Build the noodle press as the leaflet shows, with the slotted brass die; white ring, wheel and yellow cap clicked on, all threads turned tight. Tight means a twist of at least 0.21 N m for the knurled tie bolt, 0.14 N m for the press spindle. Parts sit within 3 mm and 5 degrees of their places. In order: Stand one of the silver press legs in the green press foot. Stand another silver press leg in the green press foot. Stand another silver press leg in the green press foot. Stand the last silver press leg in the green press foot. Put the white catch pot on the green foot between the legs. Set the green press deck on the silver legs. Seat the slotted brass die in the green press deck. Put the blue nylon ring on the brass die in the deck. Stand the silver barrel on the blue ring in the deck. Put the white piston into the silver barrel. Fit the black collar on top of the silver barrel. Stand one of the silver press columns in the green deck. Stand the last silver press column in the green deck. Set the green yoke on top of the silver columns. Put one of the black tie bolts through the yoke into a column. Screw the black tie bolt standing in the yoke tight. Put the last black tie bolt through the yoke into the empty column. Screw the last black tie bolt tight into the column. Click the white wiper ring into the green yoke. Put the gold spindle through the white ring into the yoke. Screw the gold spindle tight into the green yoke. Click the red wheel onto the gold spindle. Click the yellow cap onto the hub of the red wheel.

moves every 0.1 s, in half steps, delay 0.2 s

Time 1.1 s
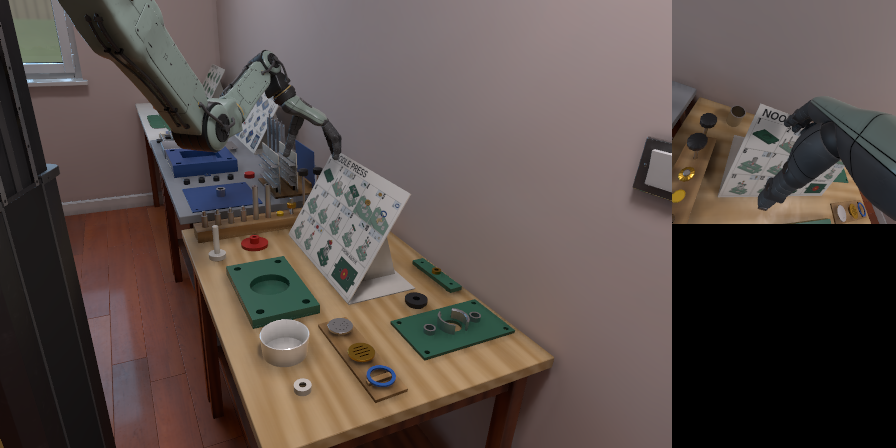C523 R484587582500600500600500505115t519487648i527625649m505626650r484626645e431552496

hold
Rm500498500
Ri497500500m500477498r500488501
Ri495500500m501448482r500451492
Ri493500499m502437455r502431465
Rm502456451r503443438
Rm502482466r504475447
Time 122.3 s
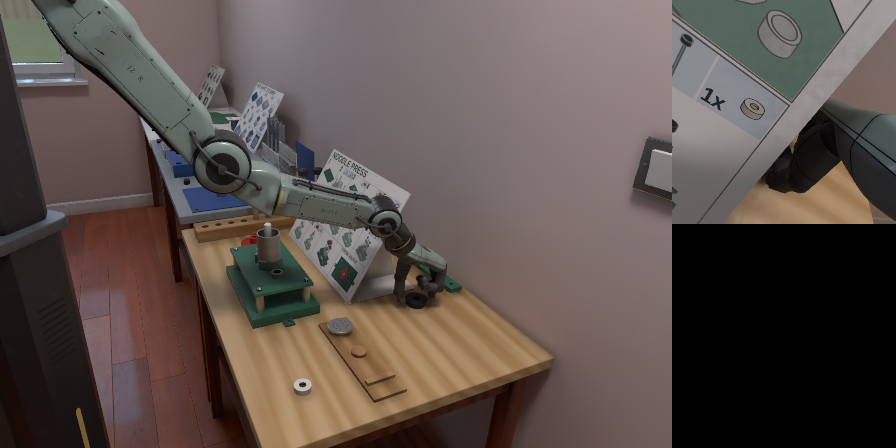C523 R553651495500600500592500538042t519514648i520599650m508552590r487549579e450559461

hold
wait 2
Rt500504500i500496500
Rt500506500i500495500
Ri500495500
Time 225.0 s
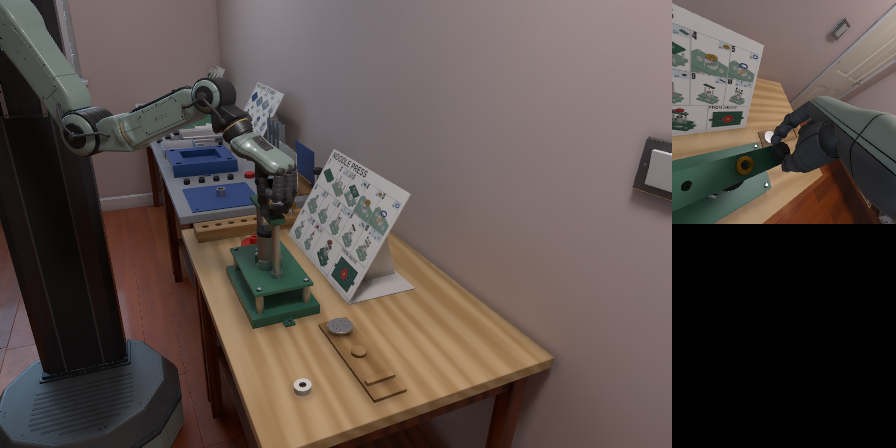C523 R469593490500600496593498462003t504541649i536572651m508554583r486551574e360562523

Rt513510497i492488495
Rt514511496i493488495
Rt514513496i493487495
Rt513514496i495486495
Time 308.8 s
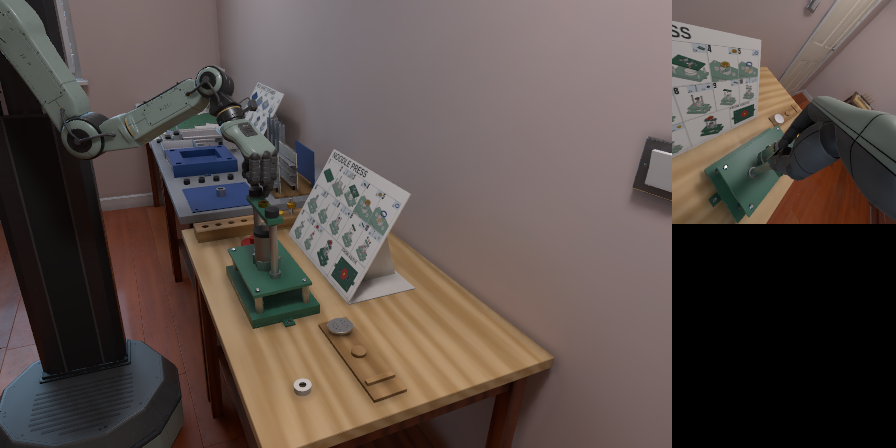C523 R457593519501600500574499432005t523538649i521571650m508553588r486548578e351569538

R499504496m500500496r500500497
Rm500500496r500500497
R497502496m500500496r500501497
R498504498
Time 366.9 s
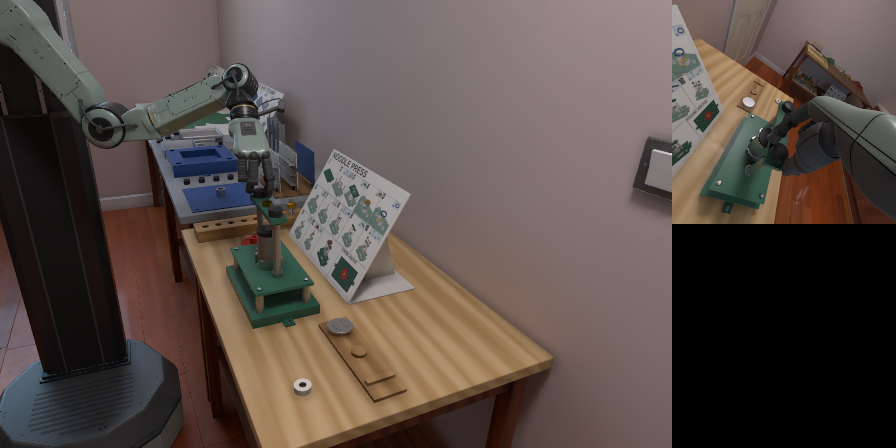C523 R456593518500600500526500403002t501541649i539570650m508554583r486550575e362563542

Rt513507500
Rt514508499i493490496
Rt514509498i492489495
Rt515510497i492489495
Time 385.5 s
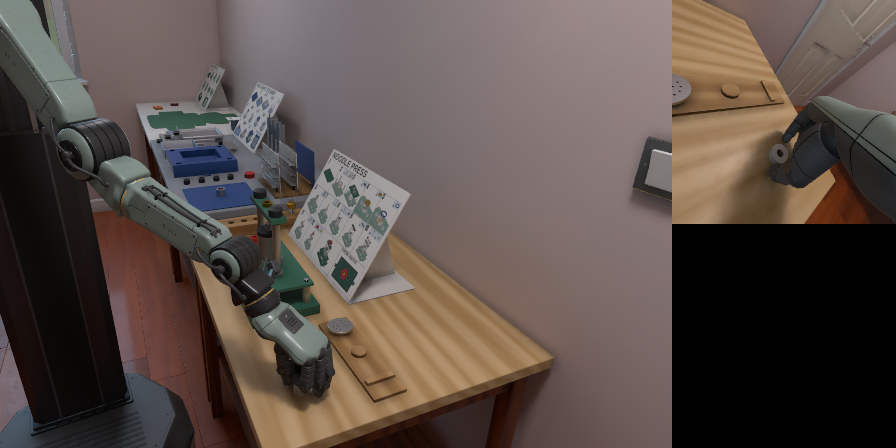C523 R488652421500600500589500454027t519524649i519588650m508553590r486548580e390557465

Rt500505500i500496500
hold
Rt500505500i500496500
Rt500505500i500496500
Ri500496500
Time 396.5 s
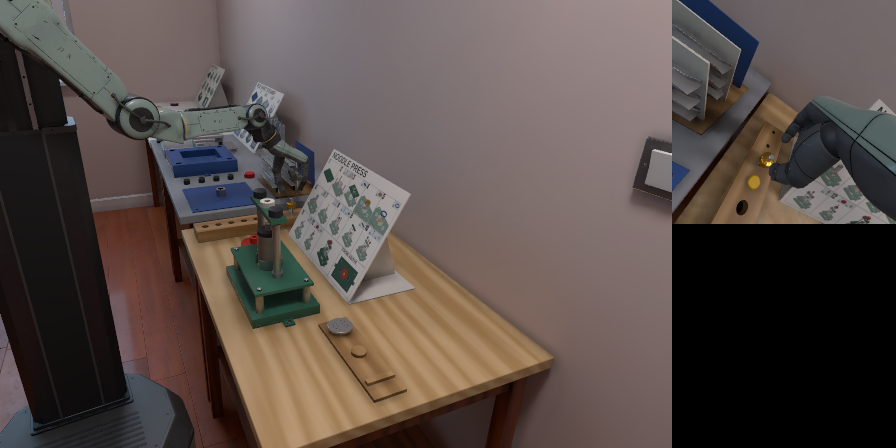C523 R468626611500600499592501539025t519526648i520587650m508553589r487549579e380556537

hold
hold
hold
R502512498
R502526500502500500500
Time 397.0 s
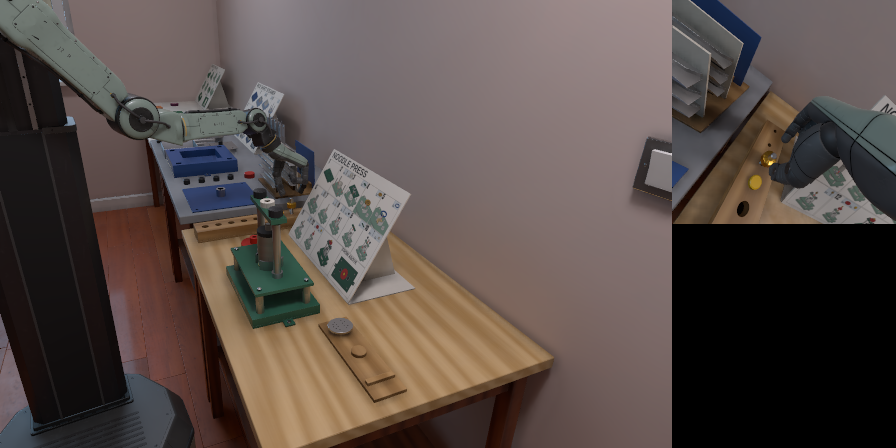C523 R468627611500600500592500539025t519526648i520587650m508553589r487549579e380556537

R502536500
R502540500
R500536500
R500528500
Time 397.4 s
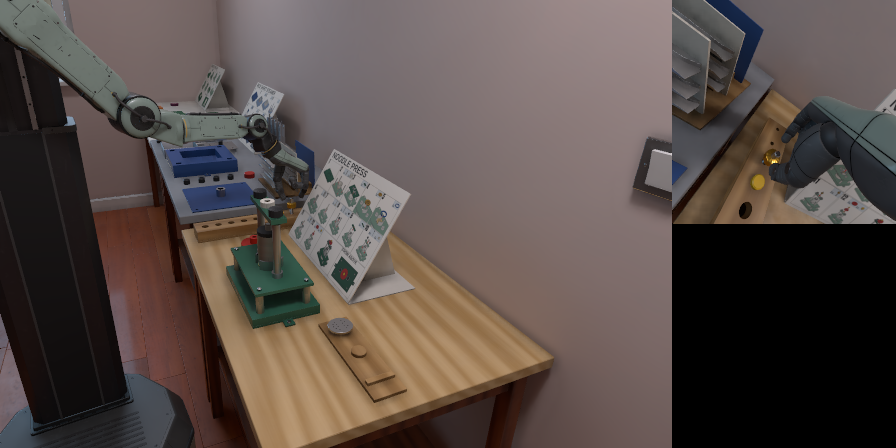C523 R468633611500600500592500539025t519526648i520587650m508553589r487549579e382554538

R500514500500500500500
R498504498
hold
hold
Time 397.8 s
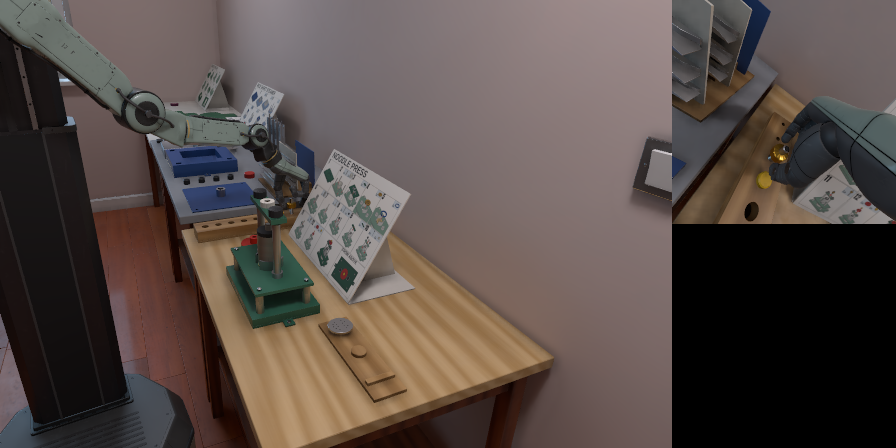C523 R468638611500600500592500539025t519526648i520587650m508553589r487549579e383553539

Rt500501500
Rt500504500i500496500
Rt500504500
Rt500504500
Rt500503500i500496500
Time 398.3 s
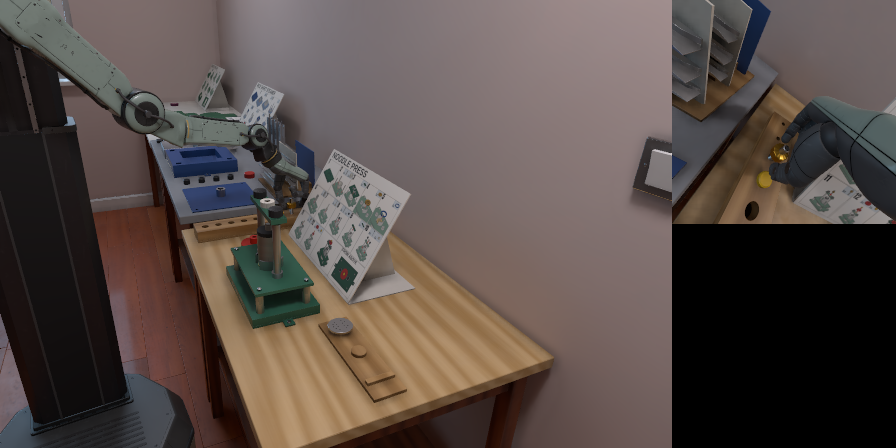C523 R468638611500600500592500539022t520528648i520585650m508553589r487549579e383553539

Rt500503500
Rt500503500i500496500
Rt500504500i501496500
Ri501496500
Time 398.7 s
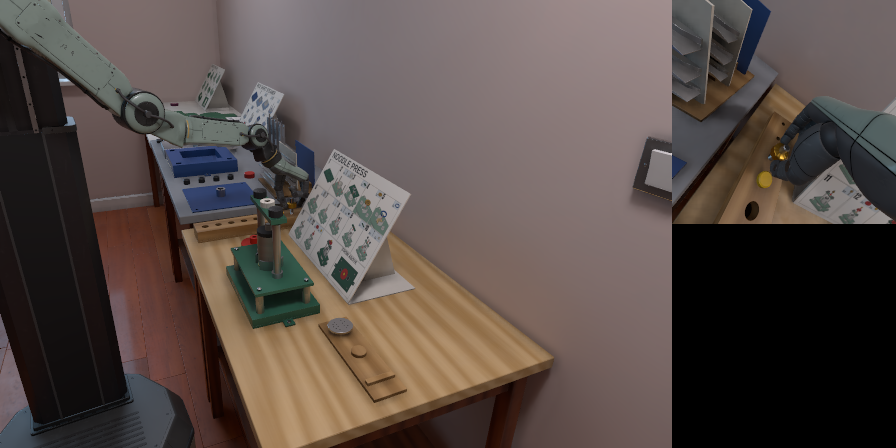C523 R468638611500600500592500539016t520532648i520581650m508553589r487549579e383553539

Rt500499500i500501500
Rt500504499i500497499m500500499r500500499
Rt501509498i501492498m500500496r500500496
R500496500t501512497i502488497
R500480500m500500496r500500496
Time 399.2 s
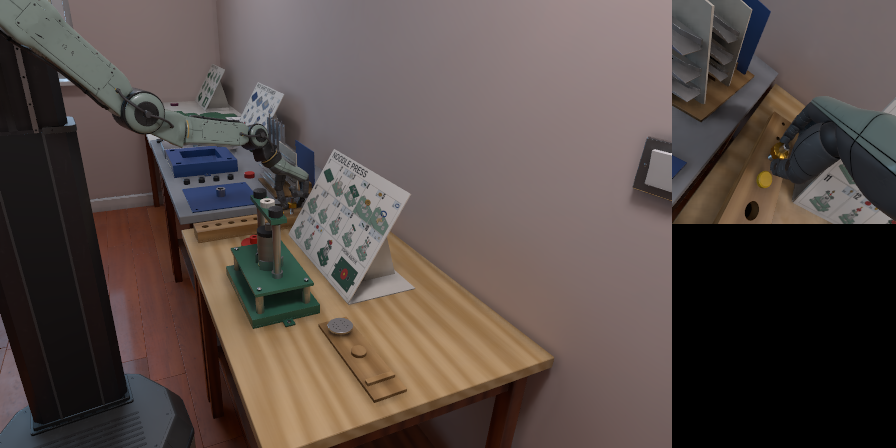C523 R468638611500600500592500539013t520533648i521579650m508553589r487549579e383553539

R500460500t500512497i501488497m500500496r500500497
R499436496m500500496r500500497
R501416492t501513497i501487497m500500496r500501497
R499410478m500500496r500501497
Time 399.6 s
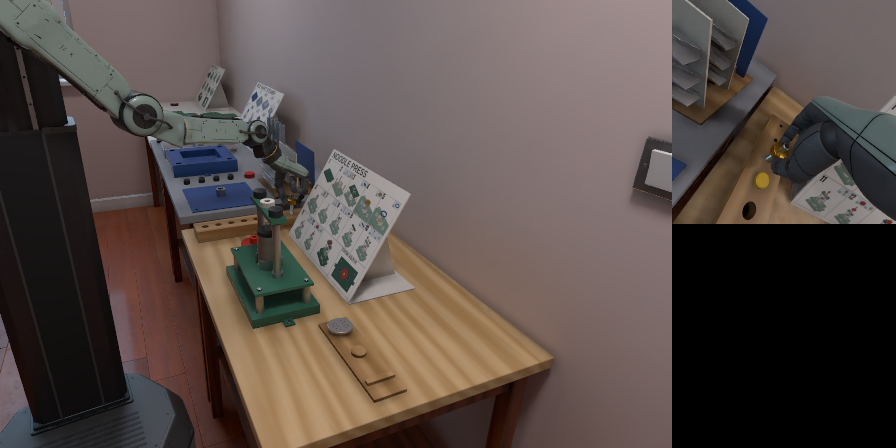C523 R468632611500600500592500539012t519535648i521578650m508553583r487549574e380556536

R499410464m500500496r500501497
R499418444m500500497r500501497
R498428428m500501497
R497442416
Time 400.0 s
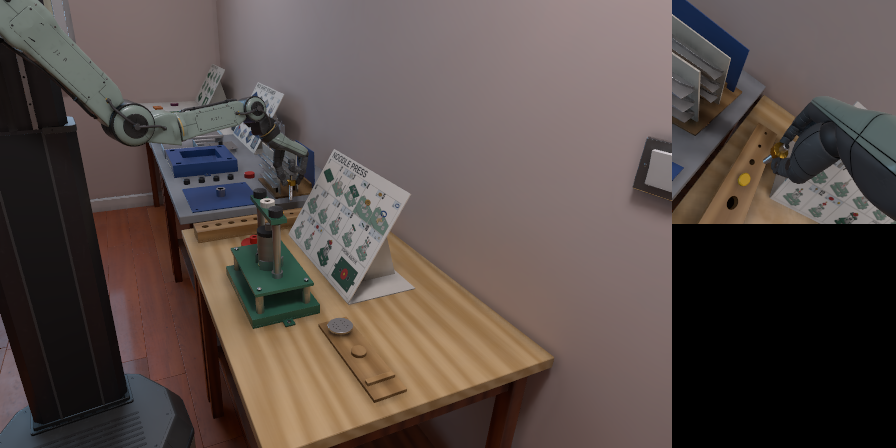C523 R468612605501600501592499539011t519535648i520578650m508553578r487550570e376561530

R498454407r500501499
R497462404
R497468402
R497468400
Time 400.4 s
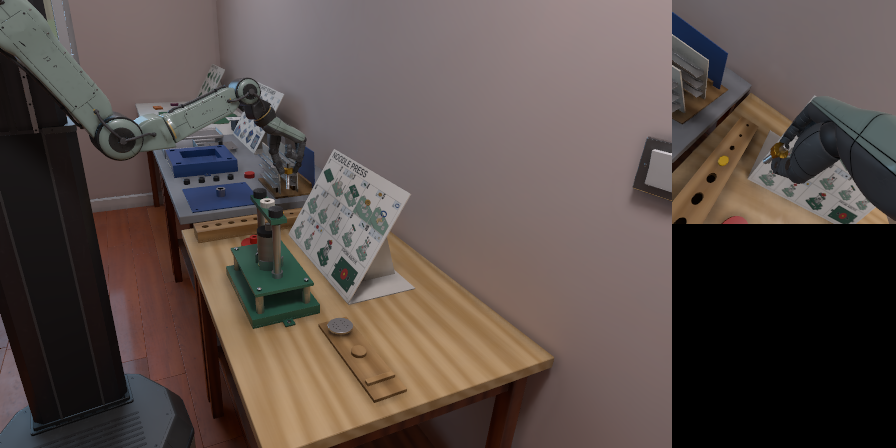C523 R467600586501600501592499539012t519535648i520578650m508554576r486551568e372567520

R497466400
R497464402
R499460403
R499458403
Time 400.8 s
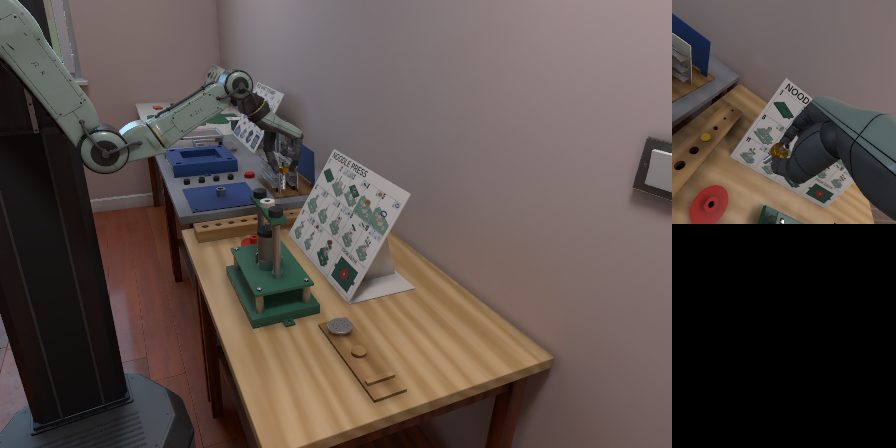C523 R466593564501600501592499539012t519535648i520578650m508554576r486552568e369570510

R497454406
R498452407
R498452407
R498450407
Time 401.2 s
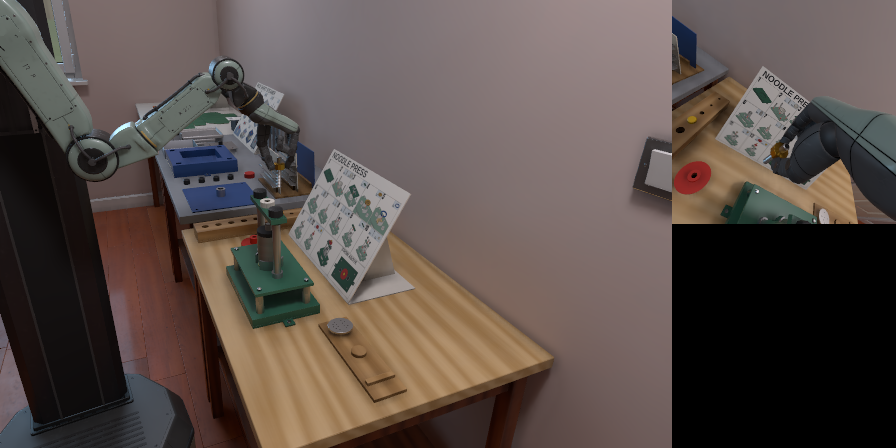C523 R465583543501600501592499539012t519535648i520578650m508554576r486552568e369571503

R498448407
R498454407
R499460405496500503500
R498478413
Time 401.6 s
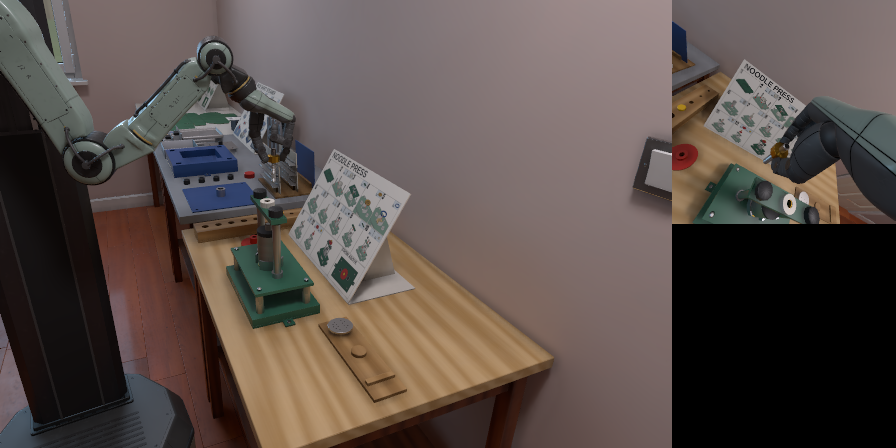C523 R464573523501600501592499539012t519535648i520578650m508554576r486552568e373571497

R498500428
R500524454
R499540478
R499536492
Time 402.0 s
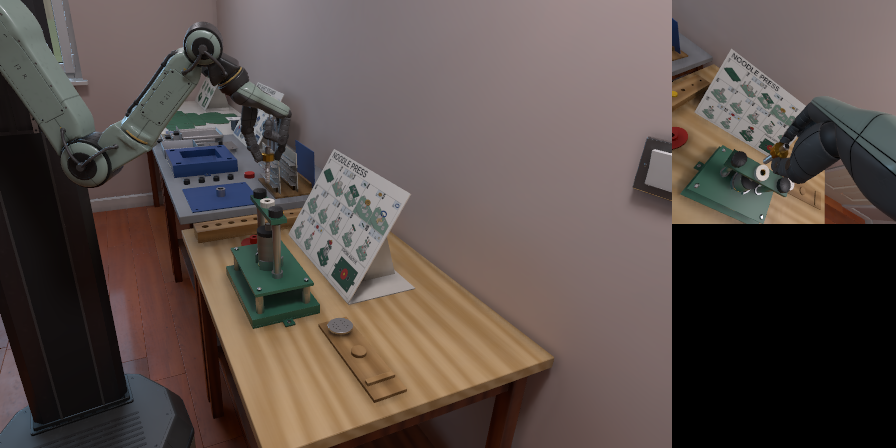C523 R464570506500600500592500539012t519535648i520578650m508554576r486552568e373570491

R500518498
R500506500
hold
hold
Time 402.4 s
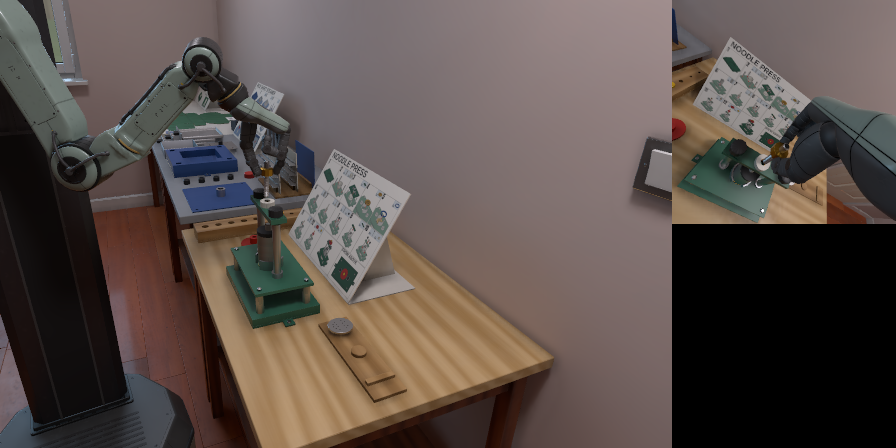C523 R463576504500600499592501539012t519535648i520578650m508554576r486552568e370572491

hold
R500502498503500496500
R499508494507500493500
R499514494507500495500
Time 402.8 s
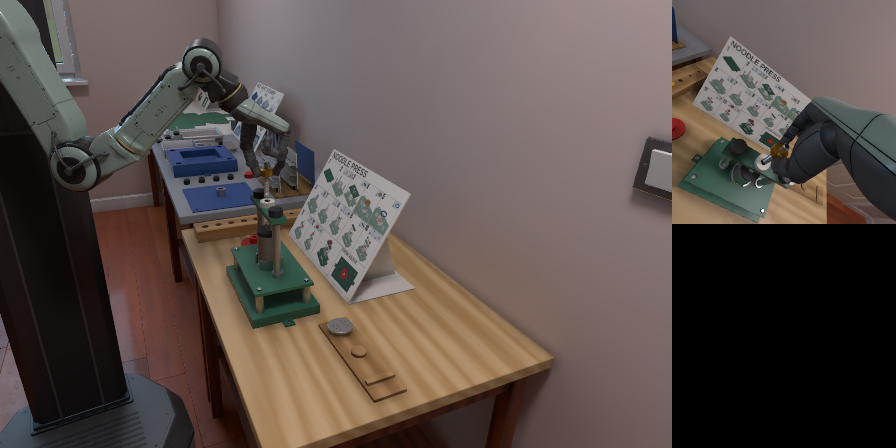C523 R464577504501600500592499539012t519535648i520578650m508554576r486552568e369572491

R500518498
R500522500
R500524500
R500528500
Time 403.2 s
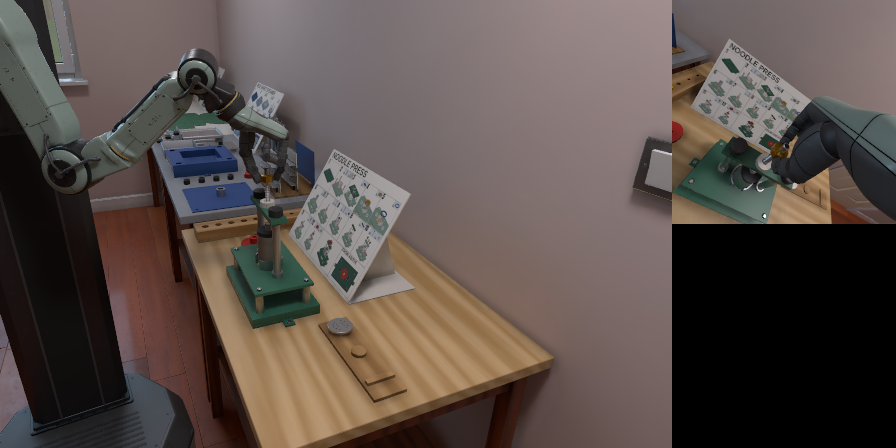C523 R464581504503600503592496539012t519535648i520578650m508554576r486552568e365573490

R498528500
R498522500
R500516500
hold
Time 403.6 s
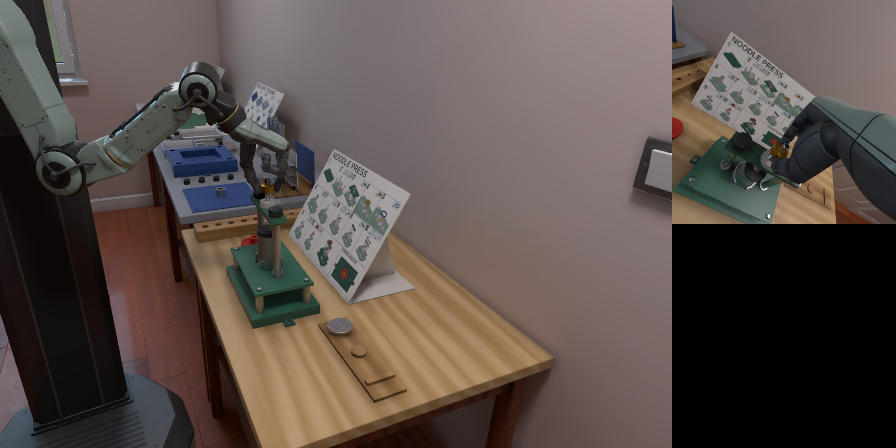C523 R463587504503600503592496539012t519535648i520578650m508554576r486552568e362574490

hold
hold
R500502500500512500500
R500502500500526500500
R500502500500540500500
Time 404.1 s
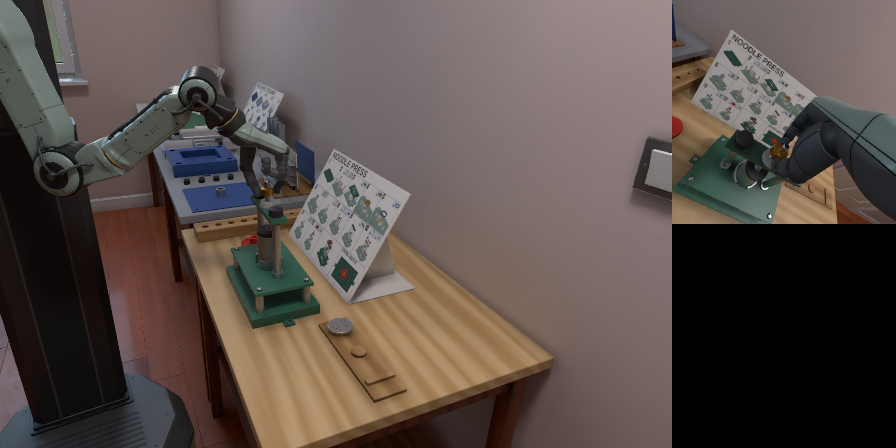C523 R463587504503600503592496538012t519534648i521577650m508554576r486552568e361575491

R498502500500548500500
R498502500500548500500
R500502500498544500500
R500502500498536500500
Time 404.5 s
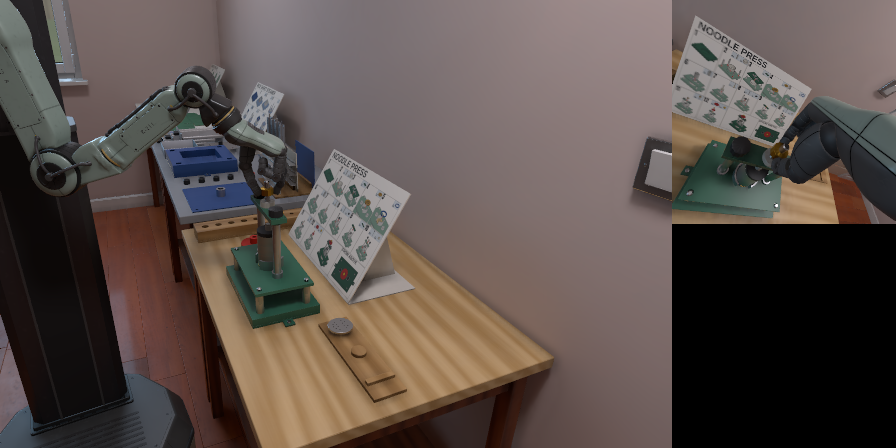C523 R463587504504600503600496508012t519535648i521577650m508554576r486552568e357576493

R500502500500528500500
R500502500500518500500
hold
hold
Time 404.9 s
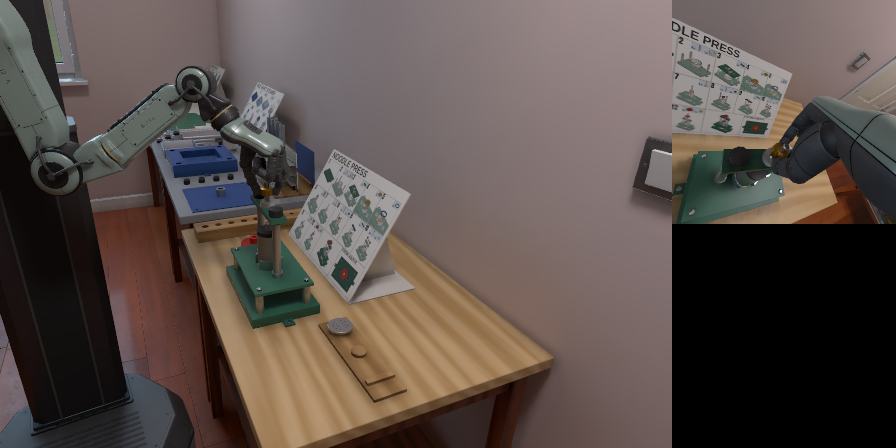C523 R463587504505600502598496483012t519534648i521577650m508554576r486552568e357576495

R502502502498500502500t502510498i501491498
R502504502499500504500t501503499i501497499
R504504503499498506500t500499500i500501500
R505504505497498506500
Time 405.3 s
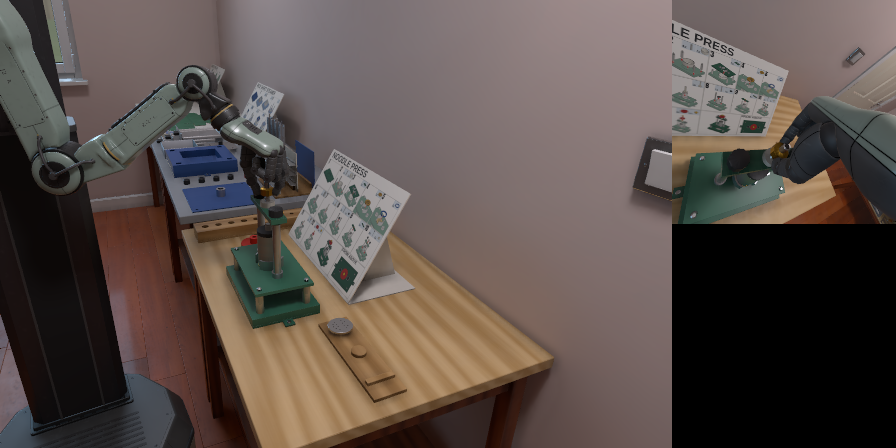C523 R463587504504600501598497481012t519534648i521577650m508554576r486552568e358576495

R503502504499500504500
Rt501500500i500501500
Rt501498500i500503500
hold
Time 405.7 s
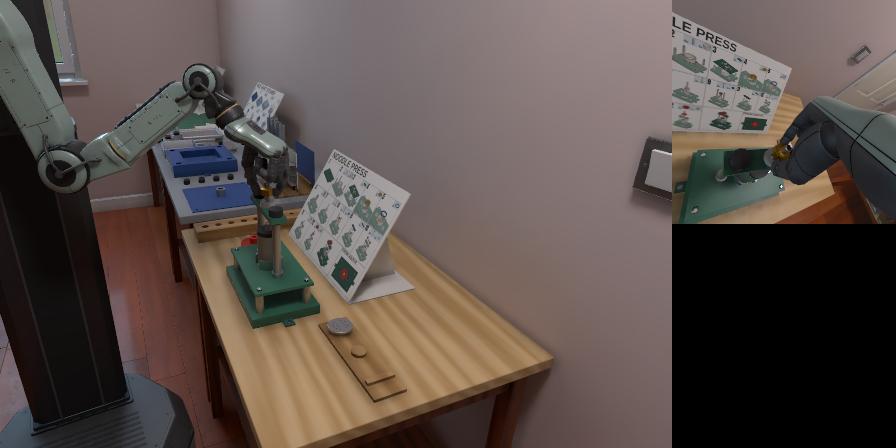C523 R463588504500600500598500482015t518532649i521579650m508554576r486552568e360575496

Rt501501500i500499500m499499514r500497512
Rt501501500i500496500
Ri500496500
Ri500495500m500500503
